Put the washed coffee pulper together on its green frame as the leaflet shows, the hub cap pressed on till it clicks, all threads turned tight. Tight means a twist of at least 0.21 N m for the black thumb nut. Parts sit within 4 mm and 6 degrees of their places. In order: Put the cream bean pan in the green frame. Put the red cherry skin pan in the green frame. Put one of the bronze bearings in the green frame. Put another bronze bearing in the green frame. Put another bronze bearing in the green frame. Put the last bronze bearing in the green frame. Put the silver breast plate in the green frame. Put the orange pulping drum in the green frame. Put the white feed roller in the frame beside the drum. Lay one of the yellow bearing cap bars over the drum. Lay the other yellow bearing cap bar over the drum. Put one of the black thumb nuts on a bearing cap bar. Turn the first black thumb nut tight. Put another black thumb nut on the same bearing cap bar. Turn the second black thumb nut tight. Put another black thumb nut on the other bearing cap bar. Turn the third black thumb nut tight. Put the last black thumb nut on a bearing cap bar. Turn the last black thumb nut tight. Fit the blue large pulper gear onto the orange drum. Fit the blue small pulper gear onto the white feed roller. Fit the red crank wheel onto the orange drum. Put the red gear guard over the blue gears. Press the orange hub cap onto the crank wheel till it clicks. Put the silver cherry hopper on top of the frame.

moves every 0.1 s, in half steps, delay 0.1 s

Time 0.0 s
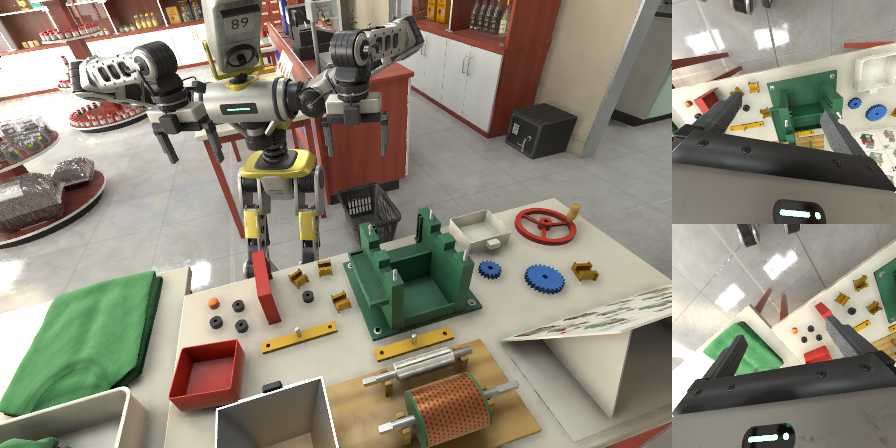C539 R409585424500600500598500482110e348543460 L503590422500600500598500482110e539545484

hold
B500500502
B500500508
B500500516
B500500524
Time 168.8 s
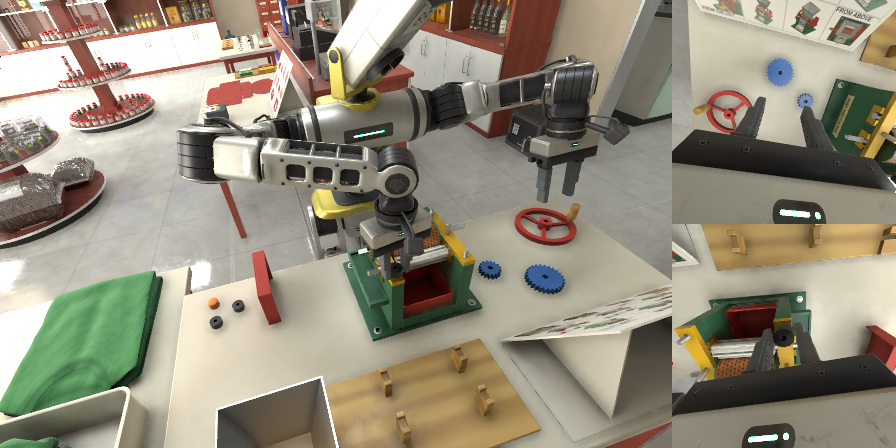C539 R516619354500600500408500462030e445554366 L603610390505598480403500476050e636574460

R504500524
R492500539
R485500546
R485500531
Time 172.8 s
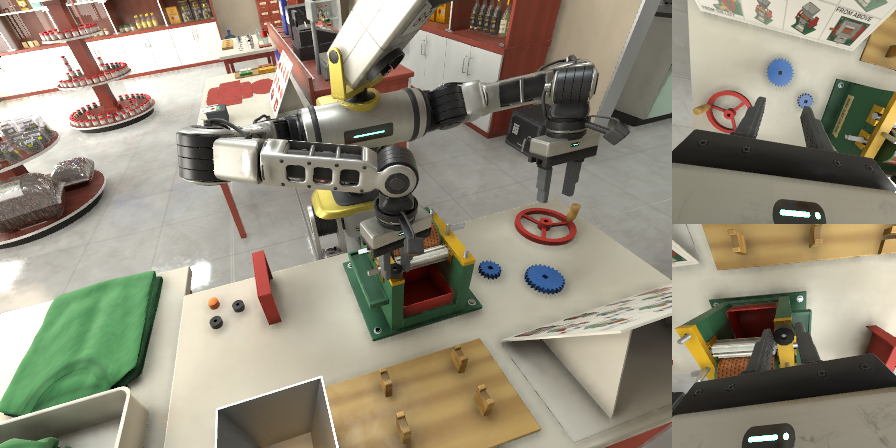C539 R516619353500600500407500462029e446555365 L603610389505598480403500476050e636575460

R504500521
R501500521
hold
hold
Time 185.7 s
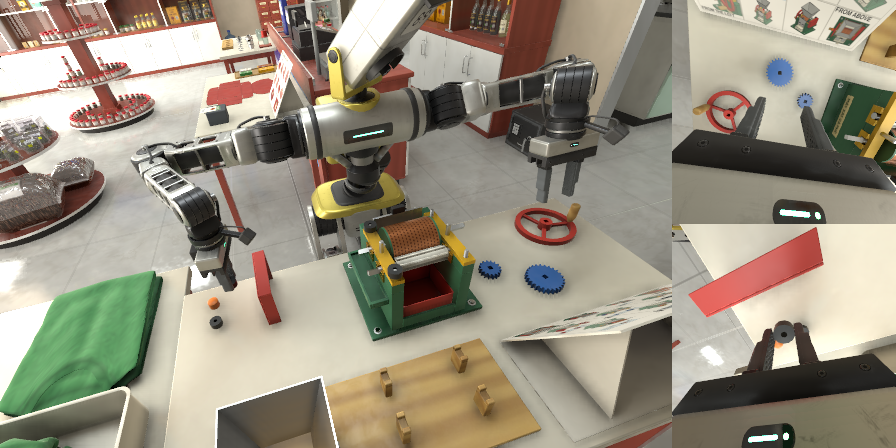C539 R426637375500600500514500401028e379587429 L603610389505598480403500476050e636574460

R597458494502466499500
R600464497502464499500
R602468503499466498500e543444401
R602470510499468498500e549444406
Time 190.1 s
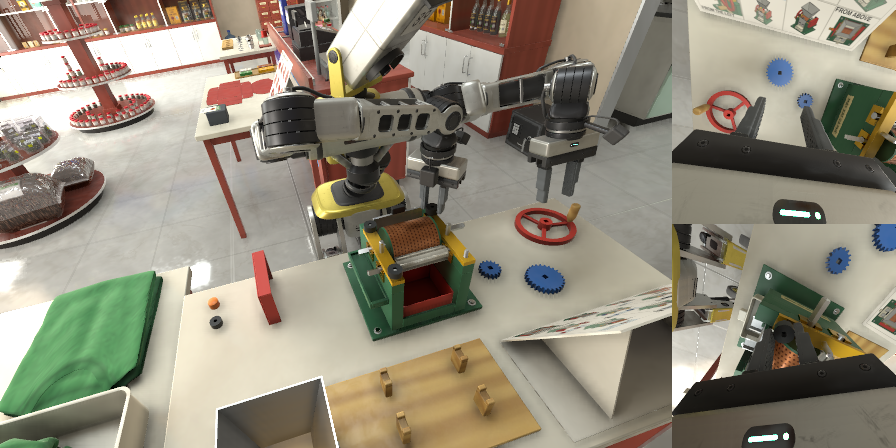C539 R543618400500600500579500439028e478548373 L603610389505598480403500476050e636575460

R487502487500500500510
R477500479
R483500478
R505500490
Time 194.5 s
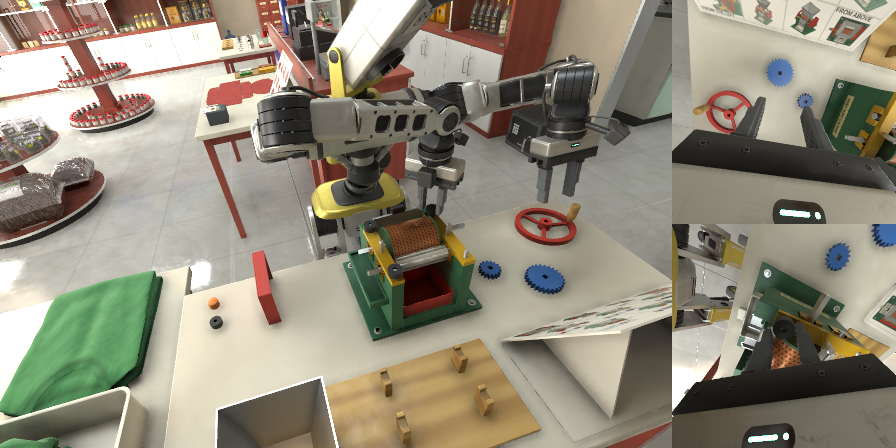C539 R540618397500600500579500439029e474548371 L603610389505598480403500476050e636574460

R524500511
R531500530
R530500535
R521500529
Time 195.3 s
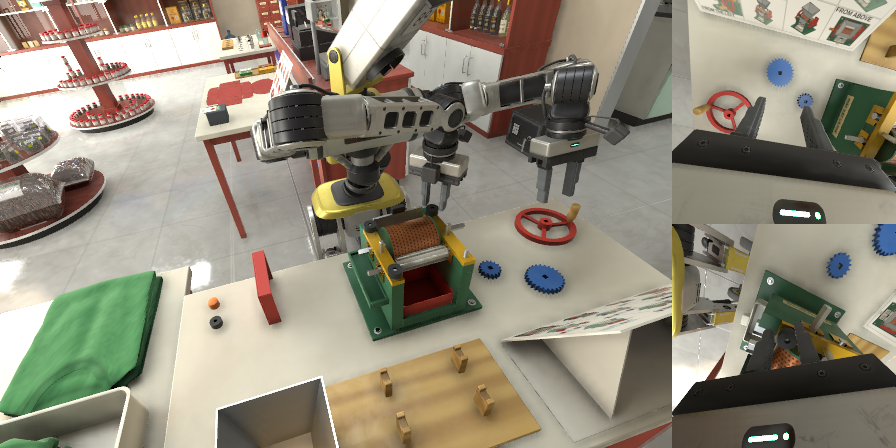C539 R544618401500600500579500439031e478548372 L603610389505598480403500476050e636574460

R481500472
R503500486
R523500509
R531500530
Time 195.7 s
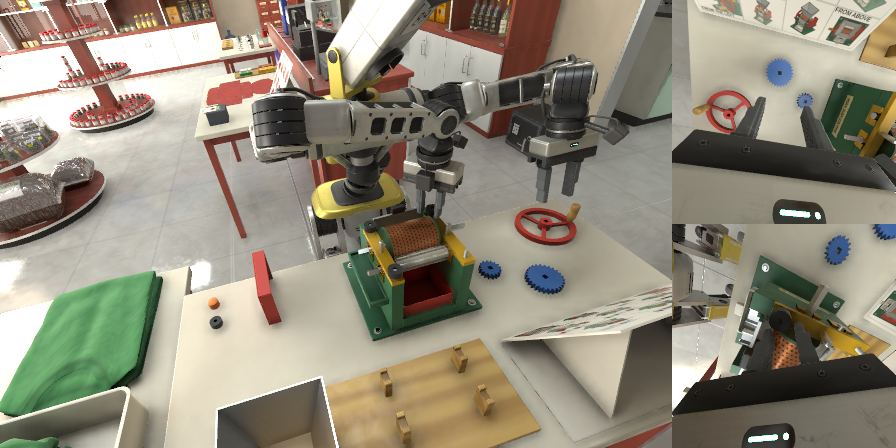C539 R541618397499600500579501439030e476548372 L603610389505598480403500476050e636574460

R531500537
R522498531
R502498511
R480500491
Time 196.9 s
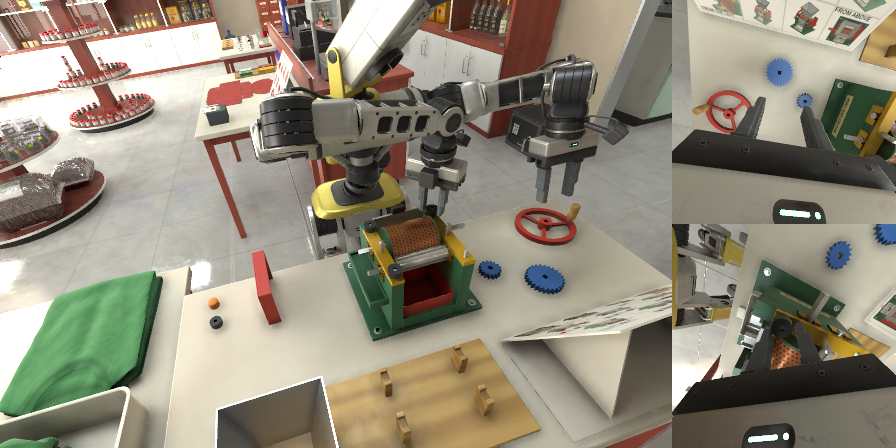C539 R544618401499600500579501439031e481548374 L602610389505598480403500476050e636574460

R499498510
R481500493
R483500492
R489500498
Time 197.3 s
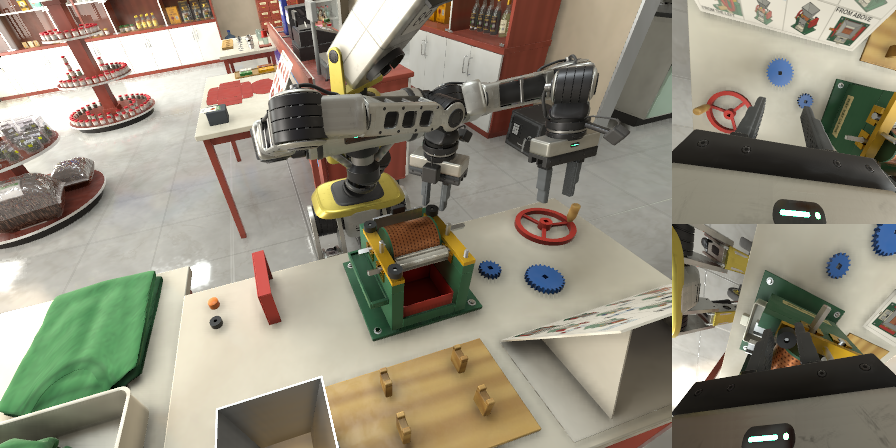C539 R544618402500600500579500439031e479548373 L603610389505598480403500476050e636574460

hold
hold
R493500500
R483500485
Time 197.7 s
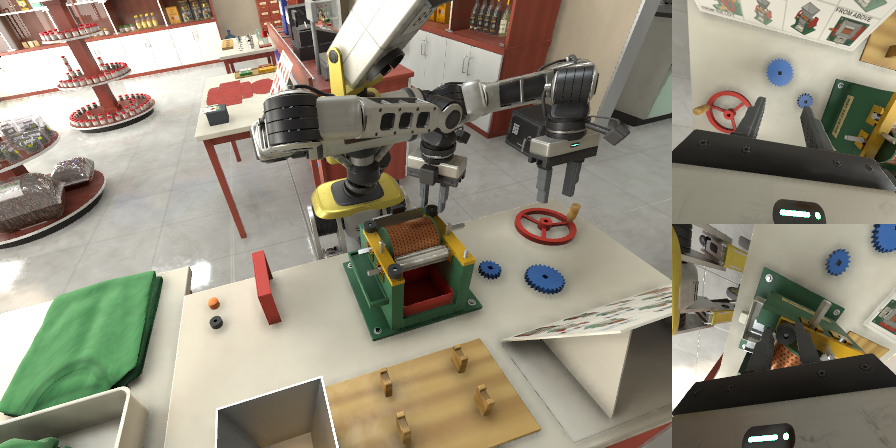C539 R543618402500600500579499439030e478548373 L603610389505598480403500476050e636574460

R475500469
R481500472
R501500487
R524500511
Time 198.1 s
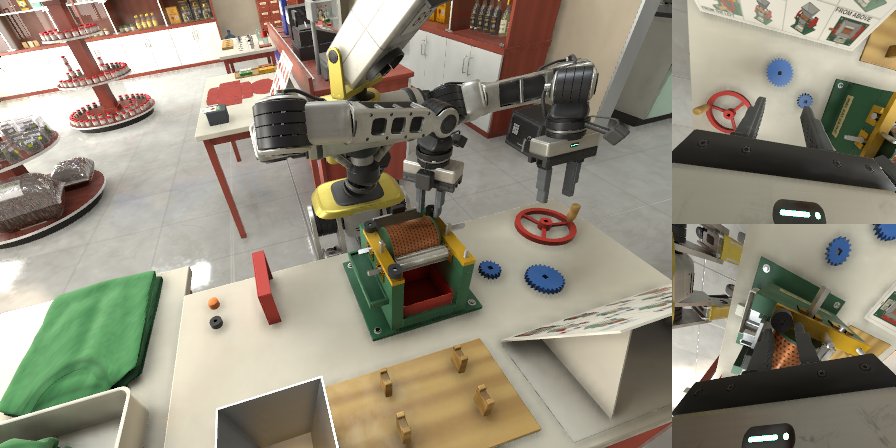C539 R540618397500600500579500439029e475549371 L603610389505598480403500476050e636574460

R531502530
R532500534e535492520
R521500529
R499500510
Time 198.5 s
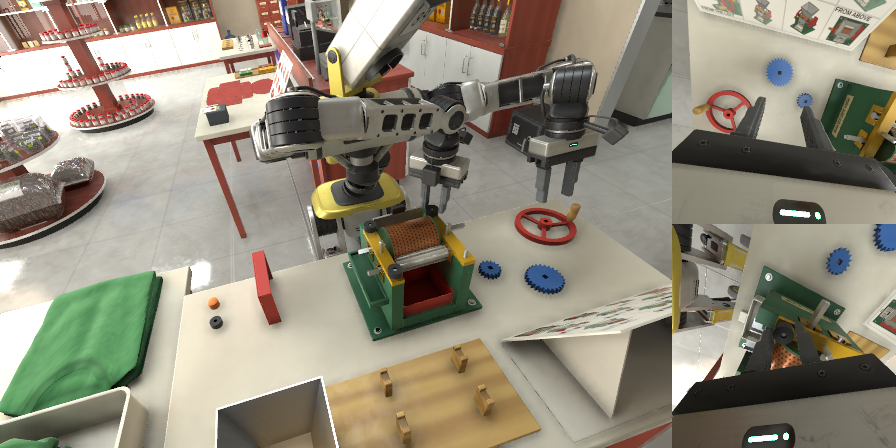C539 R545618402499600500579501439030e482548374 L603610389505598480403500476050e636575460

R480500491
R470500472
R468500461
R480500470
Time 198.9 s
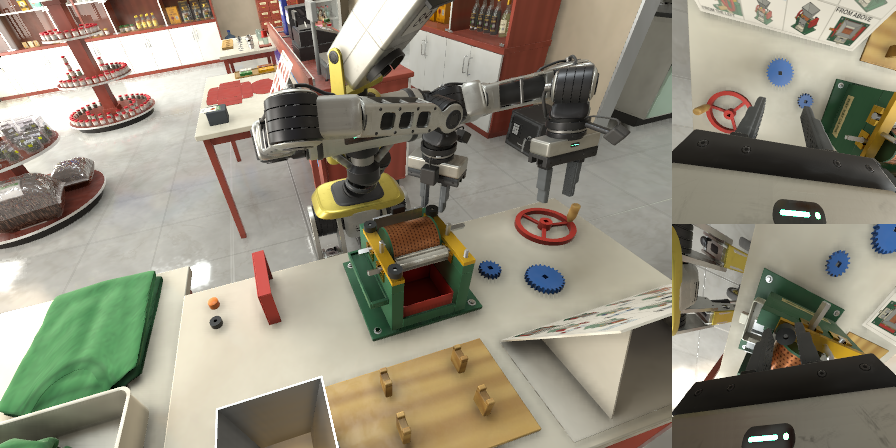C539 R542618400500600500579500439030e476548372 L603610389505598480403500476050e636575460

R500500486
R523500509
R531502530
R533500536
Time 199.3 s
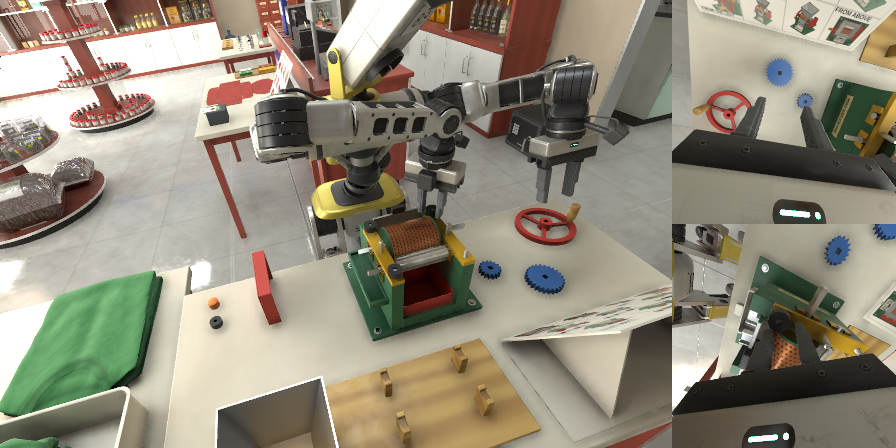C539 R542618398498600500579501439031e479549373 L602610389505598480403500476050e636575460

R522498531
R503498515
R484500494
R471500471
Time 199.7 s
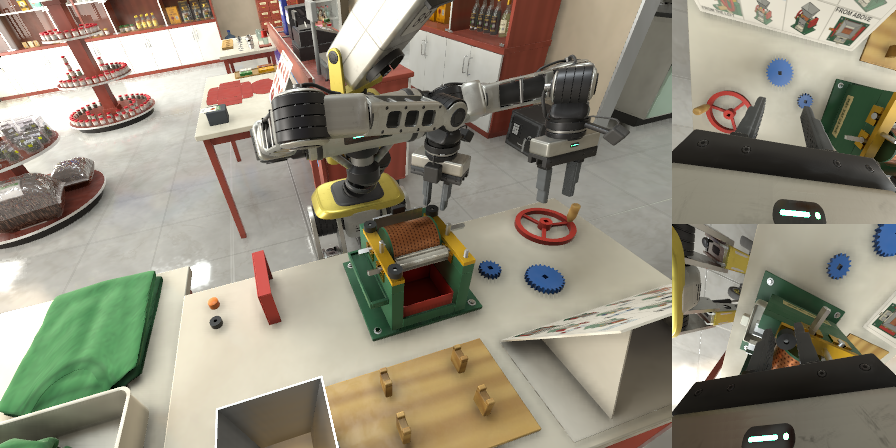C539 R545618403499600500579501439029e481548374 L603610389505598480403500476050e636575460

R468500461
R483500470
R503502486
R523502509
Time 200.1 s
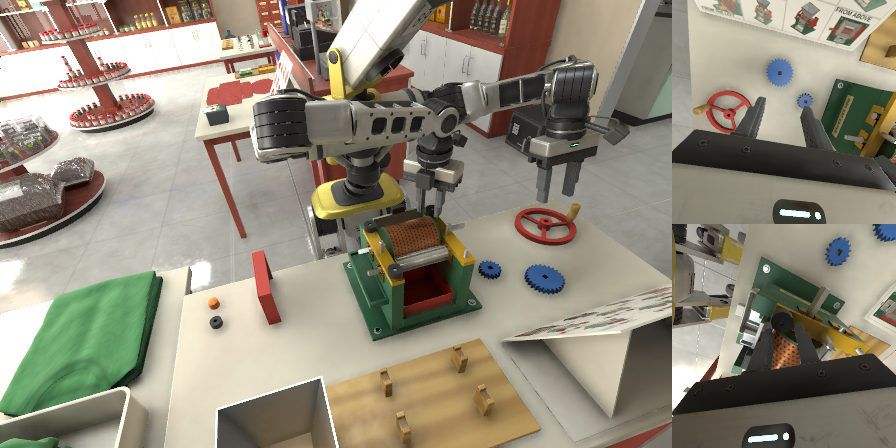C539 R540618397500600500579500439029e475549371 L603610389505598480403500476050e636575460

R531500530
R536500544
R536500551
R509500521
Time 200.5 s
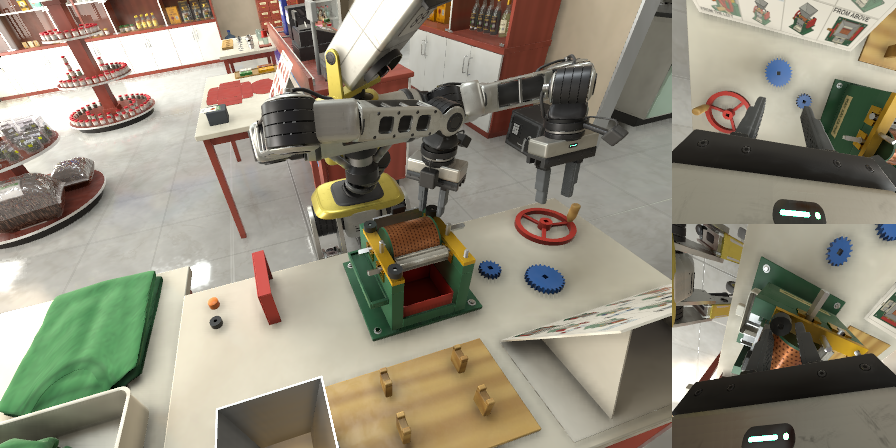C539 R543618400498600500579501439030e480549373 L602610389505598480403500476050e636575460

R480500491e477492494
R469500470
R468500461
R482500469
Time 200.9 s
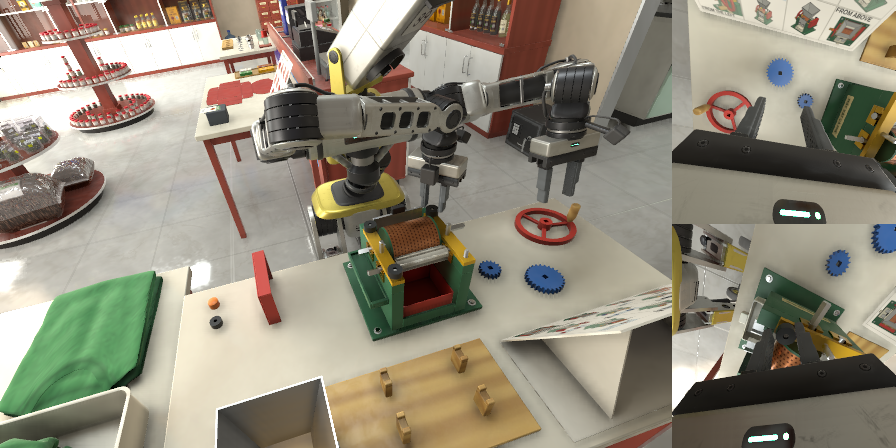C539 R543618401501600500579500439030e478548373 L603610389505598480403500476050e636575460

R502500484
R523500509
R531502530
R536500544
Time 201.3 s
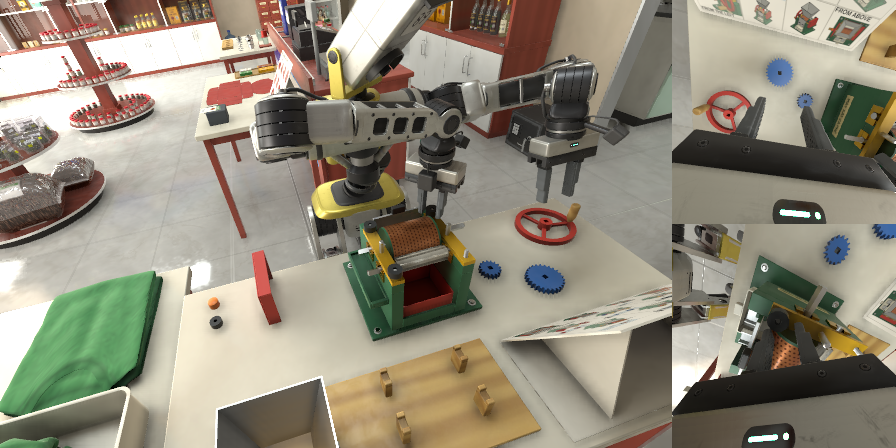C539 R541618397498600499579501439032e478548373 L602610389505598480403500476050e636575460

R527500537
R504500514
R483500492
R484498482
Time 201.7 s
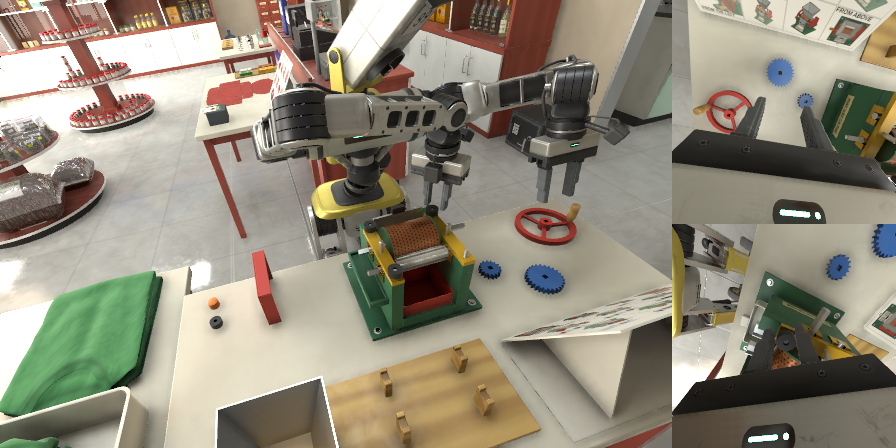C539 R545618403499600500579501439029e481548374 L603610389505598480403500476050e636575460

R491500482
hold
R501500497
hold
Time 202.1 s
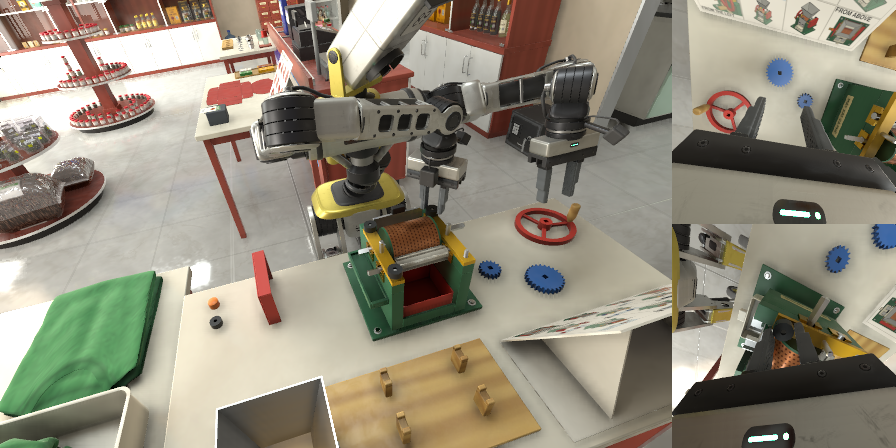C539 R543618400500600500579500439029e478548373 L603610389505598480403500476050e636575460

hold
R500500500500500500471
hold
hold
hold
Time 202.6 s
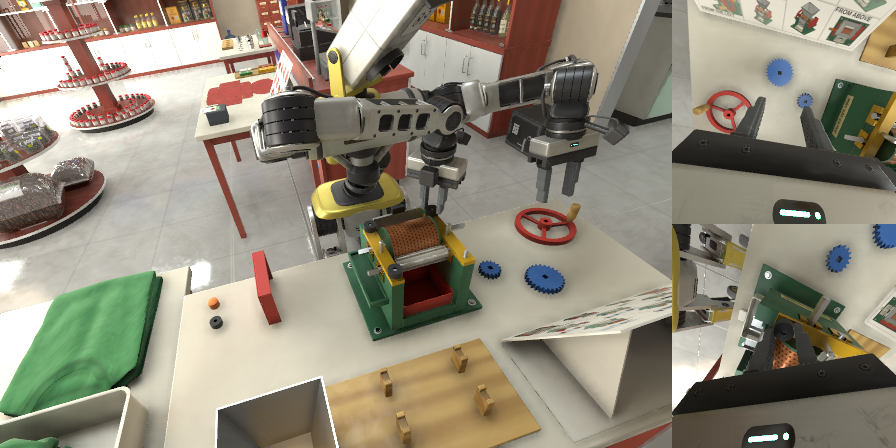C539 R543618400499600500579501439027e478548373 L603610389505598480403500476050e636575460

R502500499500518500500
R502500499500550500500
R502500499500570500500
R500500500500500500500
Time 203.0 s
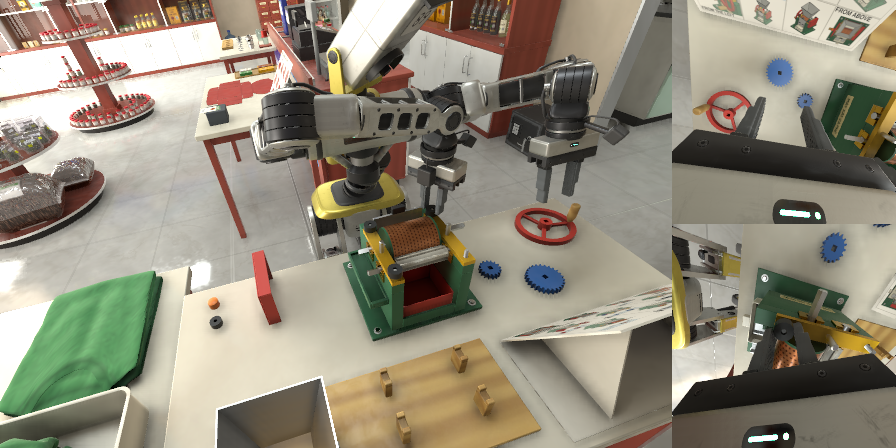C539 R543618400499600500563501422028e478547373 L603610389505598480403500476050e636575460

hold
hold
hold
hold
R500500500500506500500
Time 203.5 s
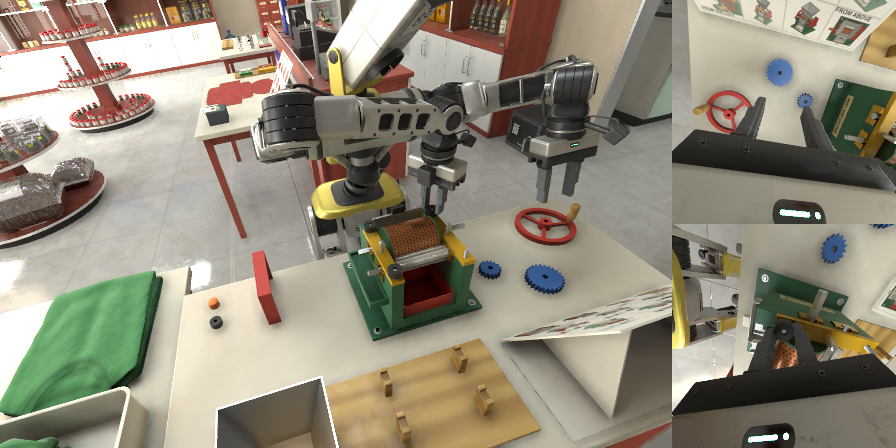C539 R543618400499600500568501427026e478548373 L603610389505598480403500476050e636575460

R500500500500530500500
R500500500500552500500
R500500500500540500500
R502500499500518500500
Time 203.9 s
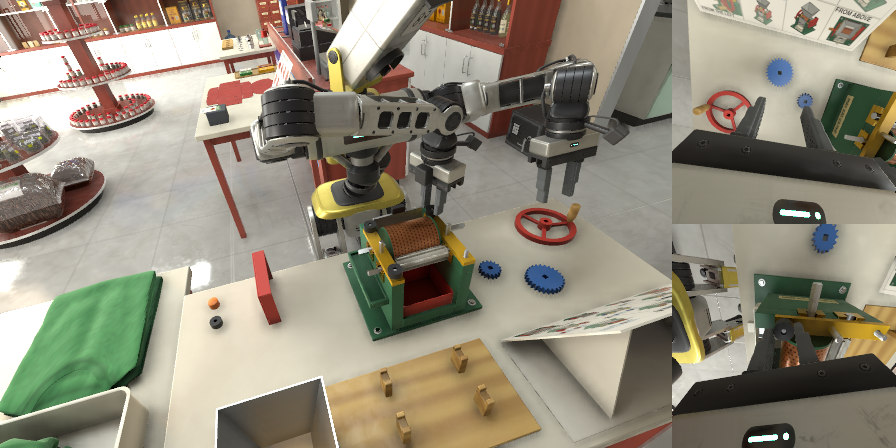C539 R543618400499600501550501413028e478546374 L603610389505598480403500476050e636575460

hold
hold
R500500500500500500510
hold
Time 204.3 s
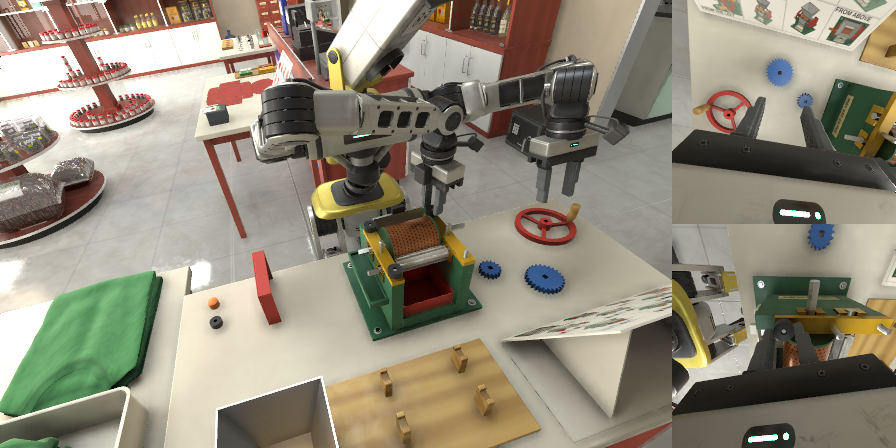C539 R543618400499600501547501412030e478546374 L603610389505598480403500476050e636575460

R500500500
hold
R500498500
R499484498500502500500
R494468499
R478464495500504500500
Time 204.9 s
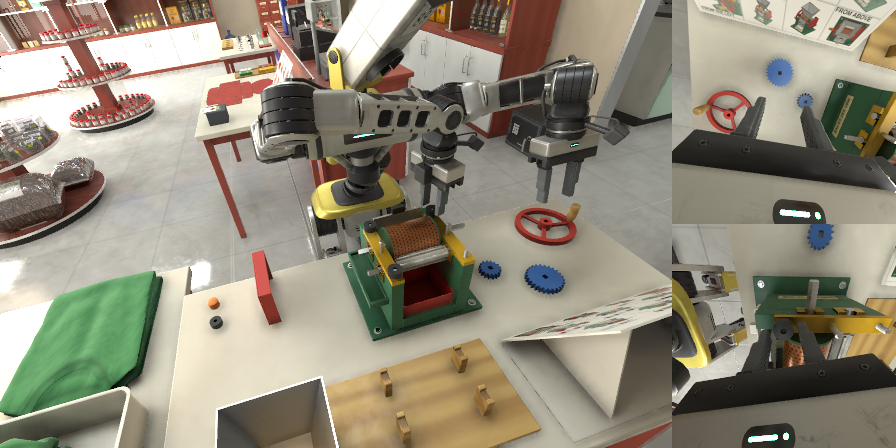C539 R543617400499600500546501411038e478545374 L603610389505598480403500476050e636575460

R460470490500506500500e455476501
R437470484500510500500
R418468480500514500500
R408466476500516500500
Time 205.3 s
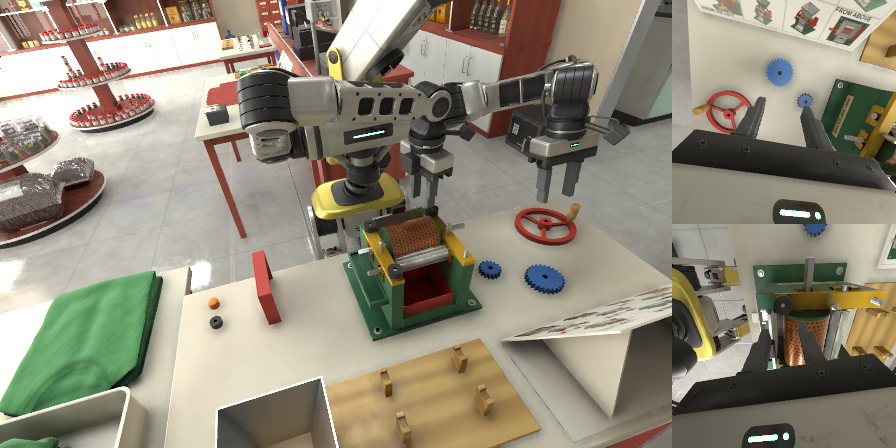C539 R532609397500600500541500409038e462539374 L603610389505598480403500476050e636575460

R405468476501514502500
R404474477501516502500
R403482475499516503500
R402490473498516501500e393510522
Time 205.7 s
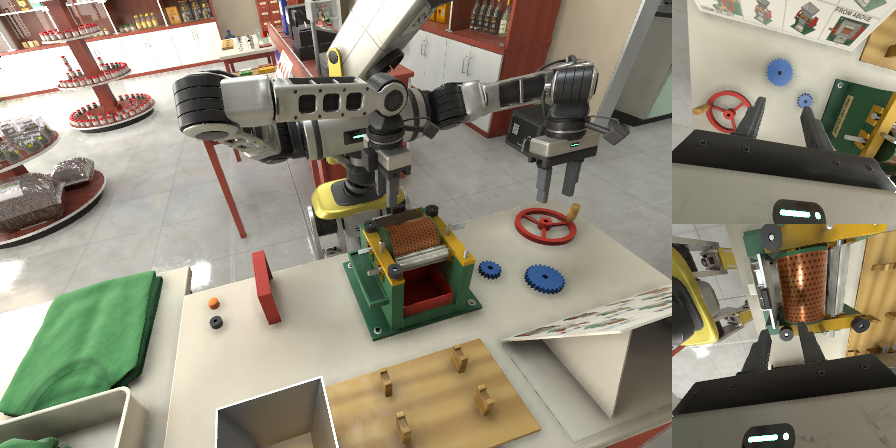C539 R511602392500600501529501404038e438540375 L603610389505598480403500476050e636575460

R400500475500516500500e393518529
R401508476501516502500
R401516476499516503500
R403522475499516503500
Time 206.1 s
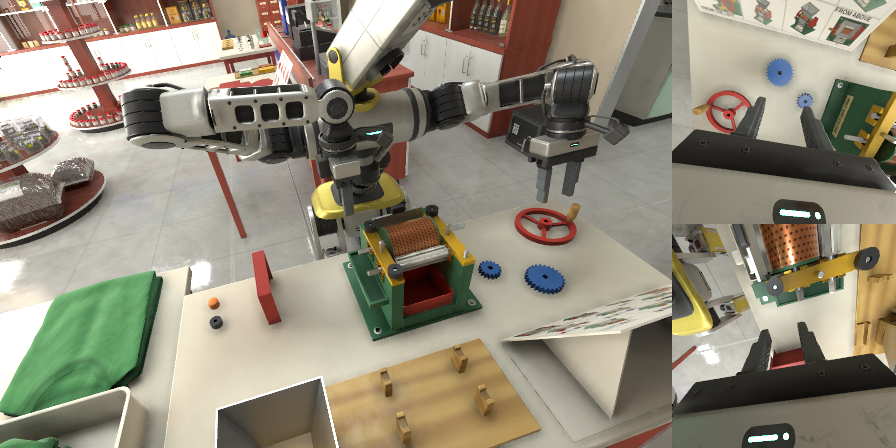C539 R489603386500600500517500402038e414547381 L603610389505598480403500476050e636575460

R403528475501516502500
R404532474501516502500
R404534474499516503500
R405536476498514501500
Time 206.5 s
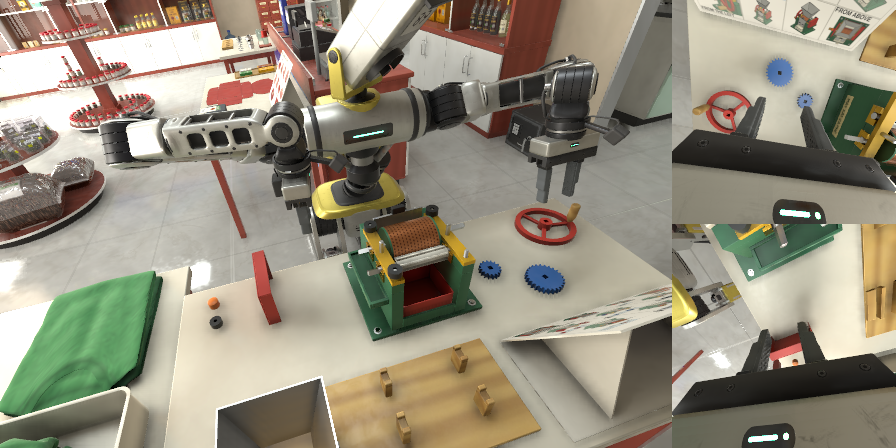C539 R471608382501600501507501400038e399558389 L603610389505598480403500476050e636575460

R408542476498514501500
R411548477499514503500
R414554478499514503500
R416560478499514503500
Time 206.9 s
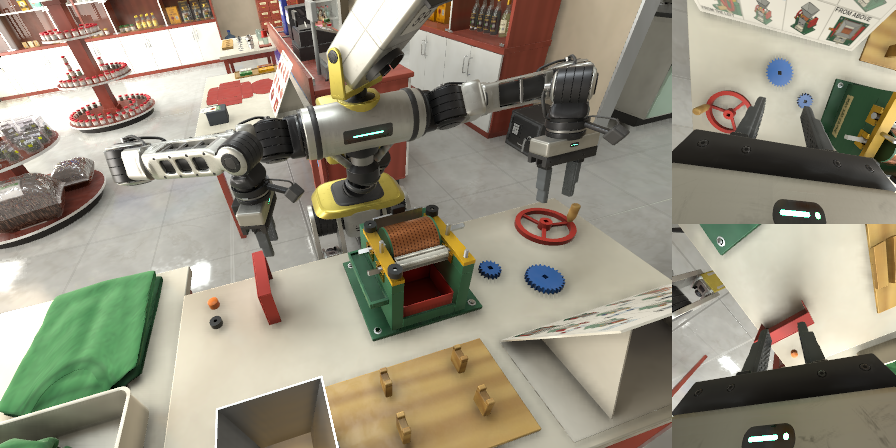C539 R451617377501600500496500400038e385574405 L603610389505598480403500476050e636575460

R419564479499514503500
R422568479499512503500
R425570480498512501500e492536558
R425572480500512500500e496534548
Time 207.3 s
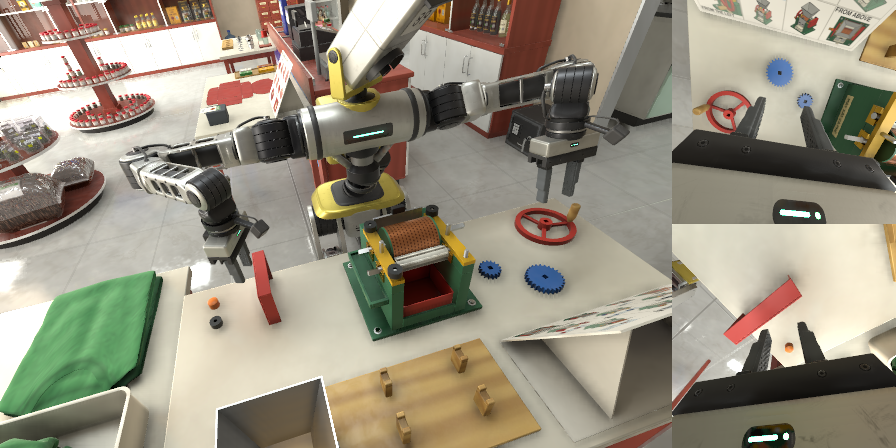C539 R431633372500600500484500401038e380586423 L603610389505598480403500476050e636575460

R428570480500512500500
R430568481498512501500
R434564483499510503500
R449550488499508503500
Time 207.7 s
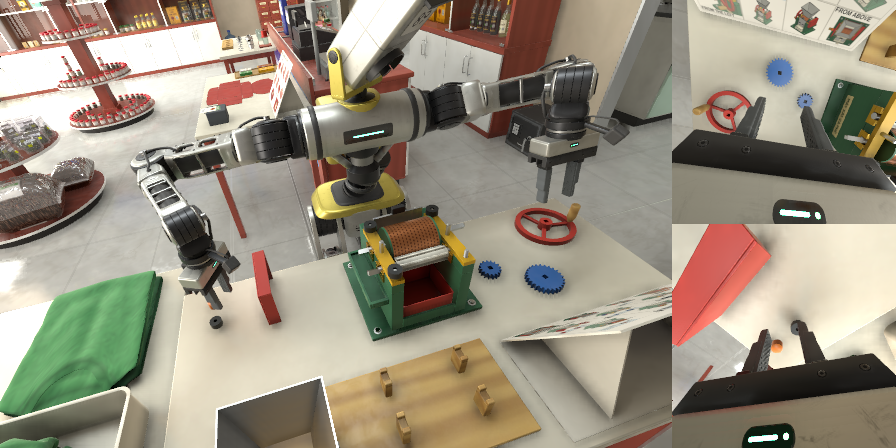C539 R416648368500600500475500403038e379590430 L603610389505598480403500476050e636575460

R466534491498506501500
R482516495
hold
hold
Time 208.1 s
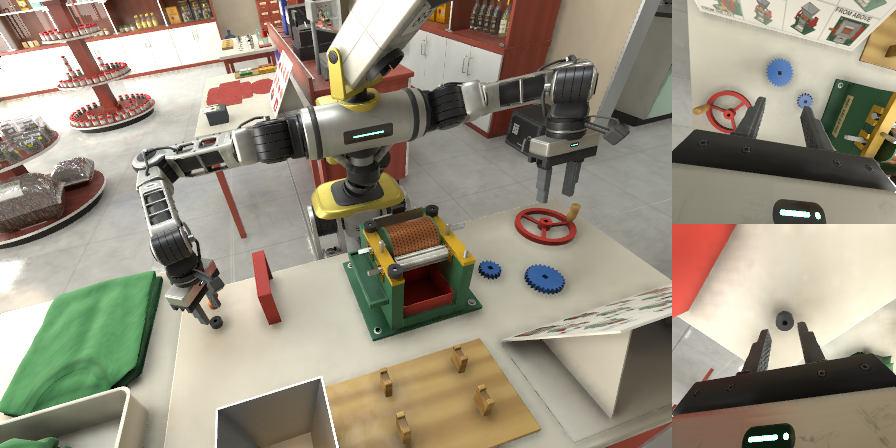C539 R409654366500600500472500404038e379590431 L603610389505598480403500476050e636575460

R500500500
R500502500500500500508
R502518499
R504534499500498500500
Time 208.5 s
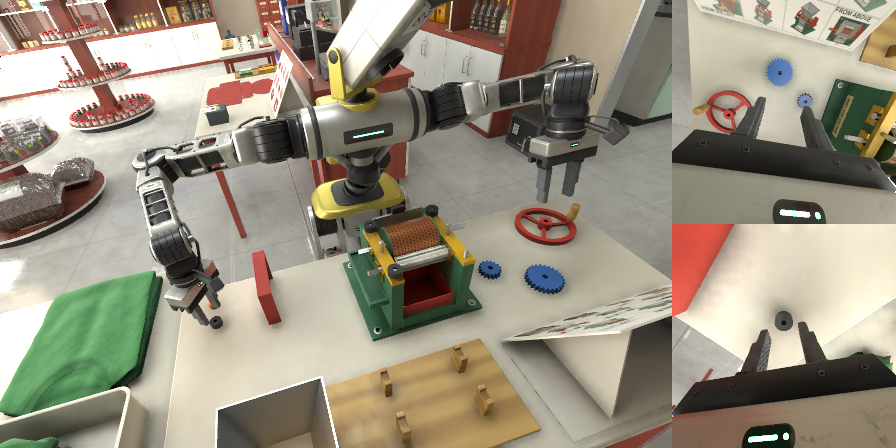C539 R409655366500600500472500404046e379590431 L603610389505598480403500476050e636575460

R504536499
R502528499
R499516498
R500504500
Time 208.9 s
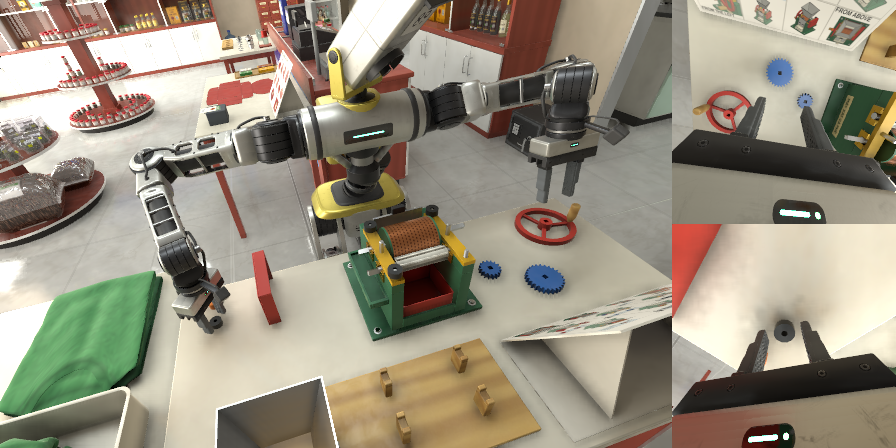C539 R410662366500600500473500404046e379588428 L603610389505598480403500476050e636575460

hold
hold
R500500500500500500460
R500500500500500500460
R500500500500500500471
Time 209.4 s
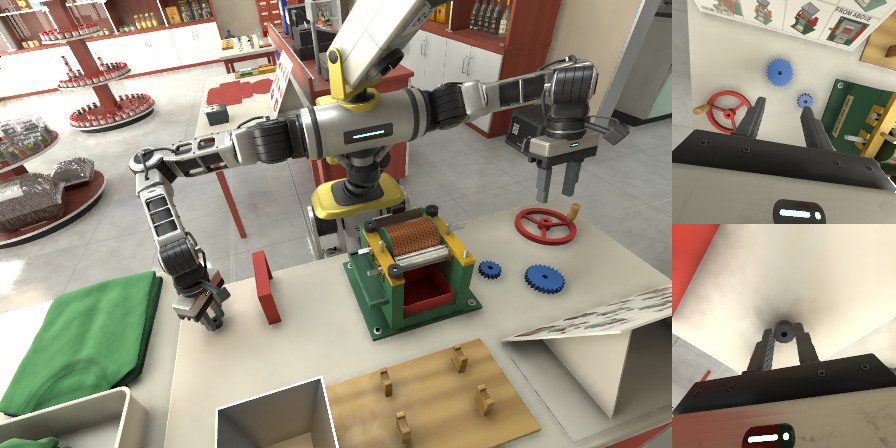C539 R410662366500600500473500404027e379588428 L603610389505598480403500476050e636575460

hold
R500496500
R502480499
R504462499
R519452500500498500500
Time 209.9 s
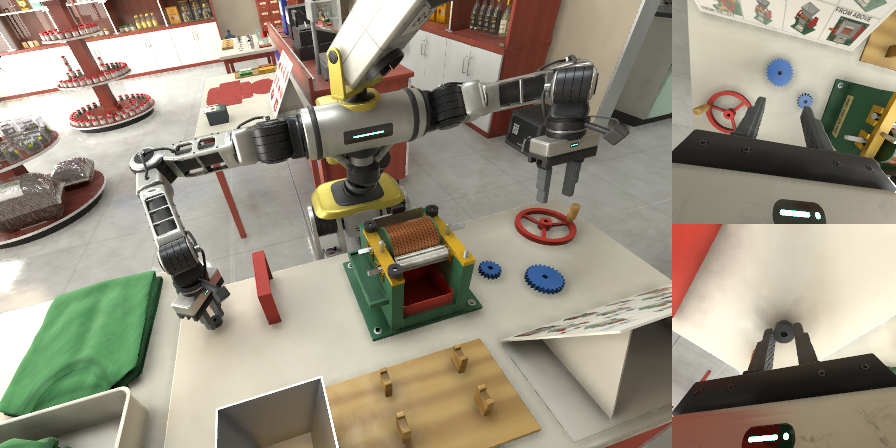C539 R410660366500600500473500404027e379588429 L603610389505598480403500476050e636575460

R538446499500494500500
R557440499500492500500
R569434500502490499500
R574430500502490499500
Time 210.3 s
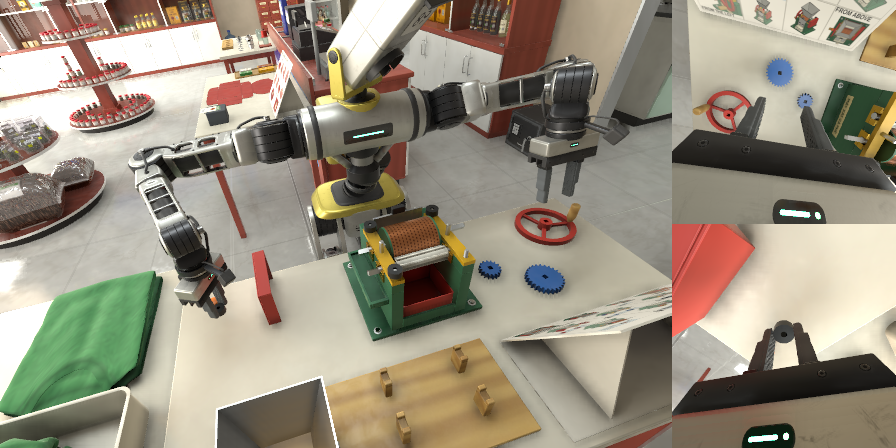C539 R420646366500600499477499403027e379586424 L603610389505598480403500476050e636575460

R575430499500490500500
R575432499500490500500
R575432499502488499500
R578436499502488499500
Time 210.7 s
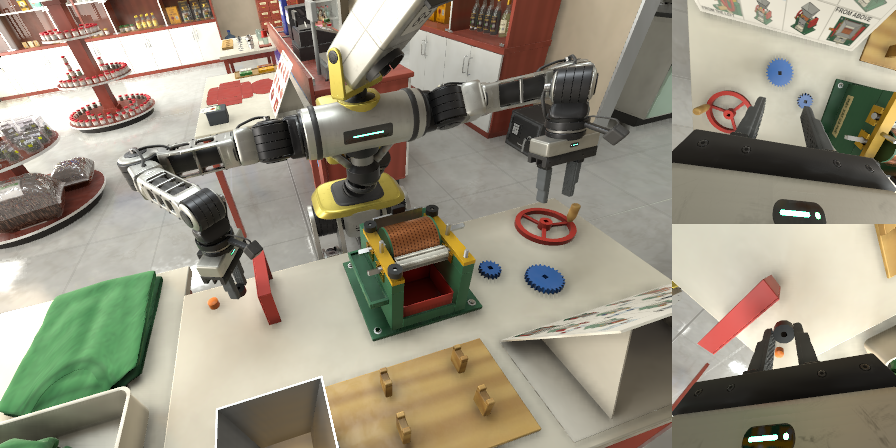C539 R434633365500600499484499401027e381582414 L603610389505598480403500476050e636575460

R581442500500488500500
R587448501500488500500
R590454499502488499500e550444427
R594462498501488497500e559442430
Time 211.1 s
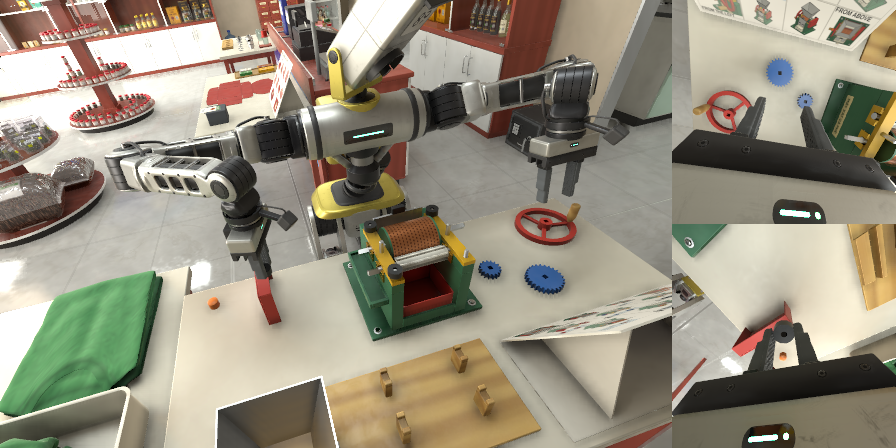C539 R452620366499600500494500400027e389572398 L603610389505598480403500476050e636575460

R597468499499486498500e566448433
R598474500500486500500e574454435
R600480499500486500500e582460439
R600484499499486498500e587466446
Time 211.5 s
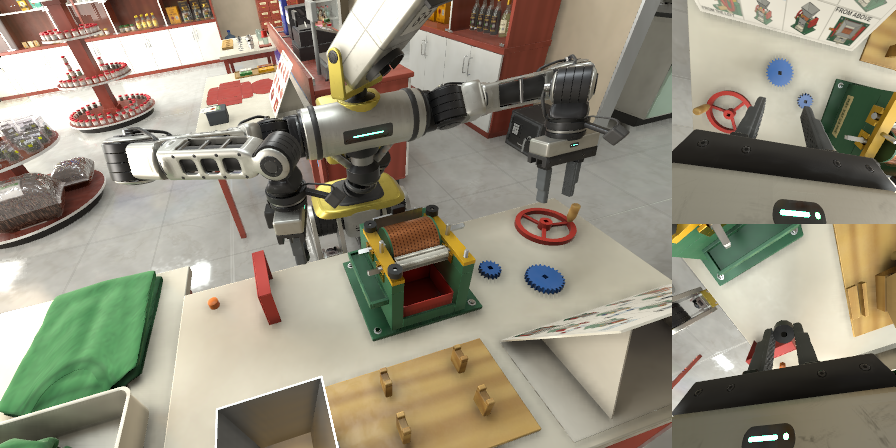C539 R474612366499600500504500400027e404560383 L603610389505598480403500476050e636575460

R600484499501486497500e589470454
R602488498501486497500e592476459
R602492498499486498500e596482464
R600496499500484500500e596486471
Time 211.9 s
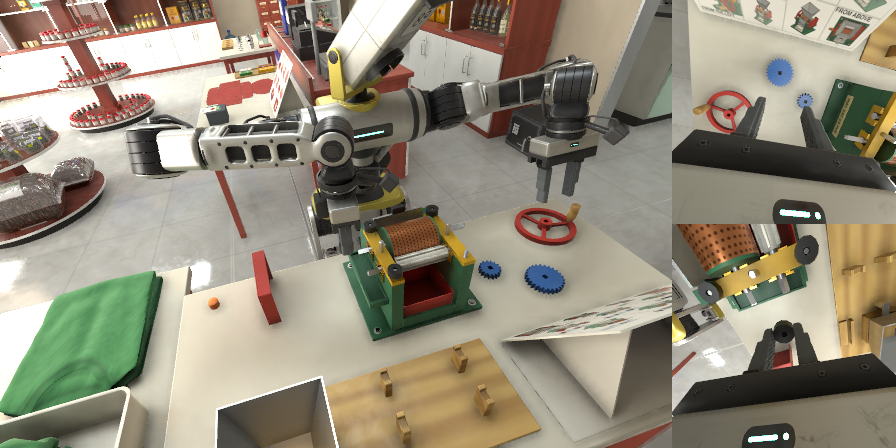C539 R496609365500600500514500401027e424553372 L603610389505598480403500476050e636575460

R600498499499484498500
R602504498499486498500
R602508498499486498500
R602512498499486498500
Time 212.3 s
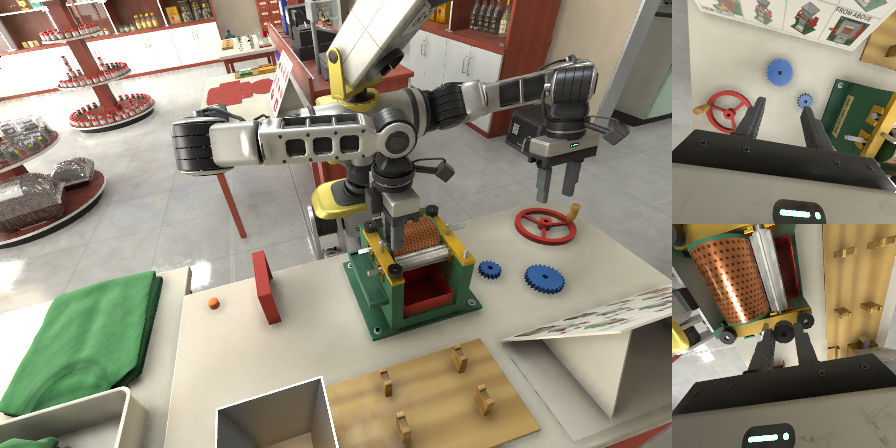C539 R518609365500600500526500403027e446551367 L603610389505598480403500476050e636574460

R600516499499486498500
R597516499500486500500
R590516499500488500500
R568512498499490498500
